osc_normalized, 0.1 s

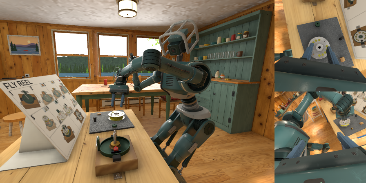R 291 -157 287, -4 90 -43, 97 -7 -23, 110. L 490 118 89, 23 51 -83, 92 -40 0, 44. Base. Camera 547 861 305, -23 -96 -18, -97 23 1

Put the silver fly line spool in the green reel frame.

[0.000, 0.000, 0.000, 0.000, 0.000, 0.000, -1.00, -0.002, -0.007, 0.001, 0.006, 0.002, 0.001, 0.20, 0.000, 0.000, 0.000]
